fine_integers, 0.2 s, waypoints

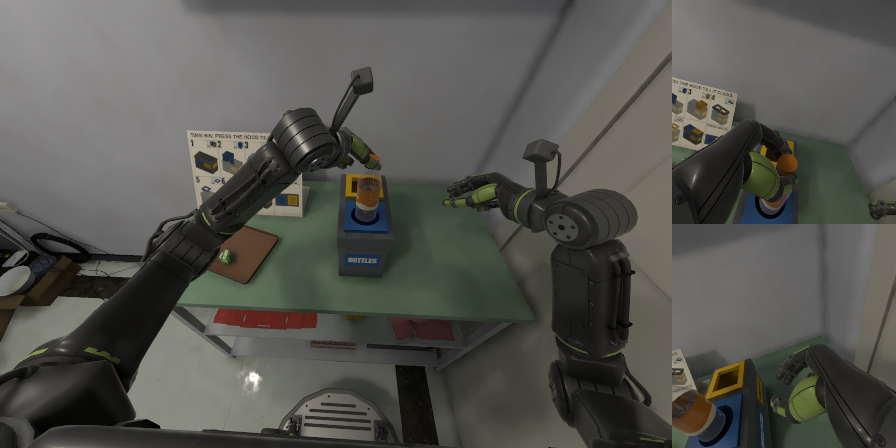R 499 -230 315, 41 65 -64, 85 -53 1, 23, tips 15 28 125, 24 66 125, 6 66 125, -10 40 66, -21 39 59. L 540 -50 374, 27 -71 -66, -93 -37 2, 22, tips 17 -26 124, 23 -64 125, 6 -63 125, -10 -43 56, -22 -42 51. Base. Head 3 47. Camera 103 2 643, 68 4 -73, 5 -100 0
49948,-22982,31514,-22094,-12386,-10332,2280,1516,2793,12454,2392,6579,12522,614,6568,12510,-1004,4025,6578,-2130,3903,5919,53983,-4972,37395,20703,-13829,9214,2204,1681,-2630,12408,2306,-6363,12519,576,-6304,12518,-1008,-4328,5576,-2198,-4209,5097,0,0,0,514,8203

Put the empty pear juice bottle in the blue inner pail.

49957,-22957,31509,-22106,-12399,-10326,2259,1506,2737,12367,2345,6565,12521,610,6514,12505,-1011,4023,6580,-2102,3900,5934,54048,-4953,33752,20756,-13871,9184,702,1853,-4761,11724,2197,-5174,12132,523,-5298,12092,-1019,-4353,5550,-2128,-4128,5087,2,-1,1,520,8201
